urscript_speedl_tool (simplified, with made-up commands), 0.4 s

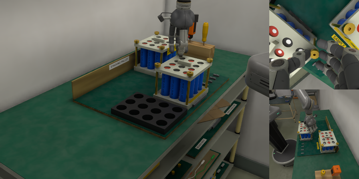R 202 449 1266, 0 100 -1, -7 1 100, 18, tips 0 -21 175, 30 15 176, 0 21 178, -30 15 176. Base. Camera 623, 1 45 89, 100 -2 0

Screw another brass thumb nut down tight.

speedl(in_tool([-0.003, -0.002, 0.000, 0.01, 0.02, 2.20]), a=5)
rq_move(249)
set_thumb([0.000, -0.005, 0.001])
set_index([0.000, 0.004, 0.002])
set_middle([0.000, 0.003, 0.000])
set_ring([0.000, 0.002, 0.003])
set_base([0.000, 0.000, 0.000])
